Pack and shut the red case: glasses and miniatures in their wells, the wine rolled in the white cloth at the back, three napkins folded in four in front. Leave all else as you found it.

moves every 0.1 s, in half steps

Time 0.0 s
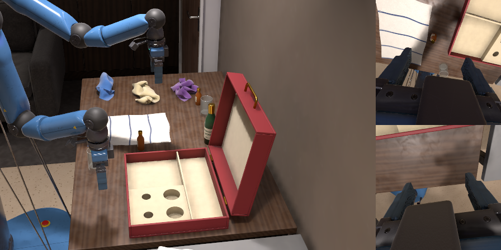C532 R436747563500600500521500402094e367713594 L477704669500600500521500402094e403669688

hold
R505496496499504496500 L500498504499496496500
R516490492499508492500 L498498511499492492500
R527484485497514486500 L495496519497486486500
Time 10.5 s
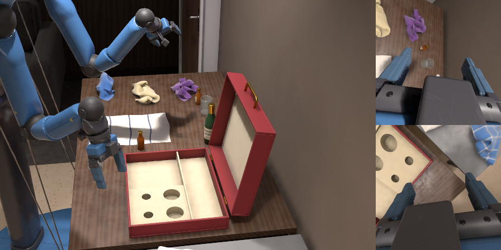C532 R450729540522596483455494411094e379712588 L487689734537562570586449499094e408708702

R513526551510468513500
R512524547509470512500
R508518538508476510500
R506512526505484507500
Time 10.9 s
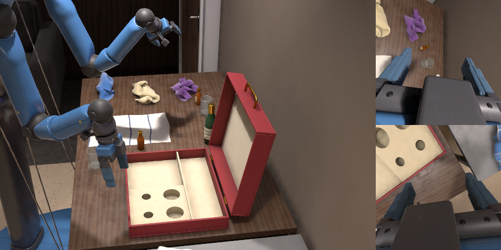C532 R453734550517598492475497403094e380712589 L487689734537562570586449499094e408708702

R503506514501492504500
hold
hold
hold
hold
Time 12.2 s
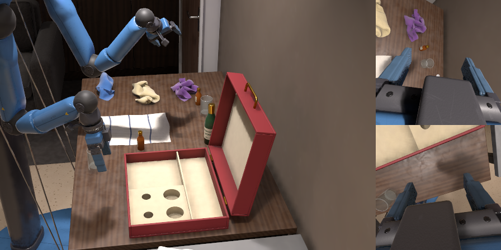C532 R436739577519598498501498400088e359715601 L486689734537562570586449499094e408708702

R452514576502480499500
R452514575502480499500
R452514575502480499500
R452512575502480499496
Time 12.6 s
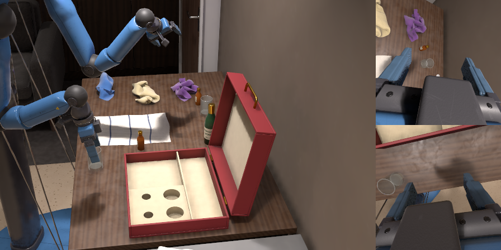C532 R427742592519598501514498401088e342713603 L487689734537562570586449499094e408708702

R452514575502480499500
R452514576502480499494
R452514576502480499500
R452514576504480500500
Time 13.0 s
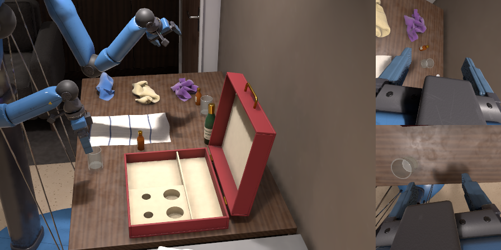C532 R415745610519598505531499405082e329709597 L486689734537562570586449499094e408708702

R452514576504480500500
R454512574502482499500
R462510558502486499500
R475508540502490499497
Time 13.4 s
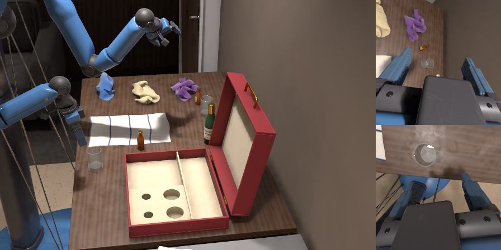C532 R406747624519598508542499409082e326706583 L486689734537562570586449499094e408708702

R489504521503494501497
R497500508503498501497
R501500502
hold
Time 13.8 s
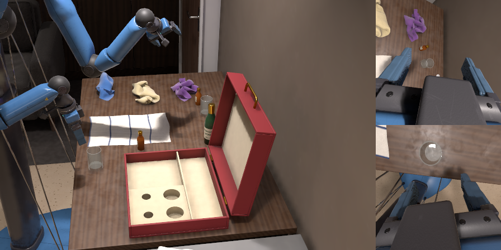C532 R405748626519598509544500410079e327706581 L487689734537562570586449499094e408708702

hold
hold
R507512506
R514526514
R522538519500502500500
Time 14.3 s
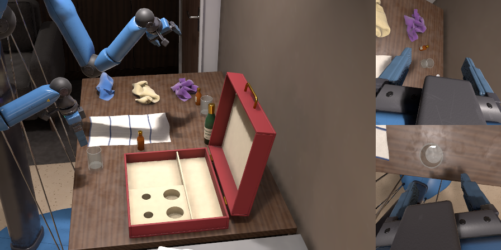C532 R406750627519598509544500410079e328707581 L486689734537562570586449499094e408708702

R526546524500504500500
R527550526
R527550526500502500500
R525554520500502500500
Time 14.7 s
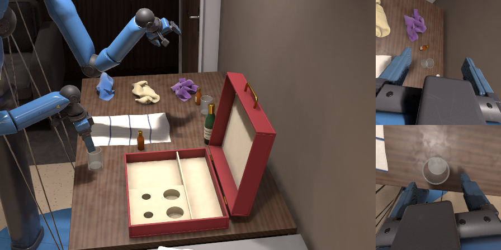C532 R413762633519598509542500409079e335710584 L487689734537562570586449499094e408708702

R519556516500502500497
R515558511
R511558506
R508546503
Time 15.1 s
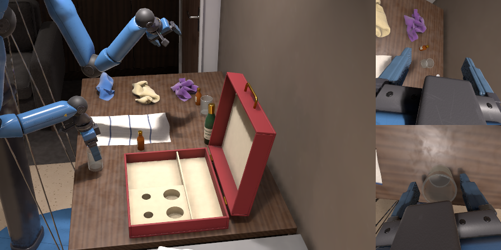C532 R417775635518598508541500409076e339711587 L487689734537562570586449499094e408708702

R505532502
R503516501
hold
hold
hold
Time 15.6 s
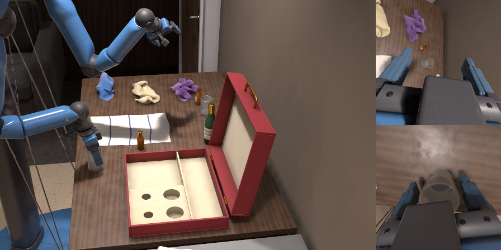C532 R417779636519598508541500409076e340711587 L487689734537562570586449499094e408708702

hold
R500500500500500500495
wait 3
R500498500500500500495
hold
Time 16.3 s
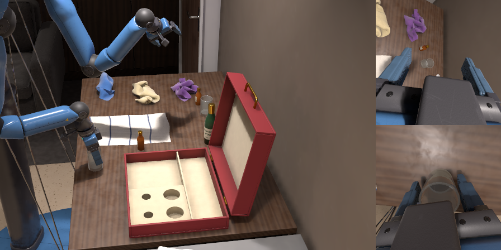C532 R417779636519598508541500409067e340711587 L487689734537562570586449499094e408708702

R500500500500500500495
R500500500
R500500500500500500495
hold
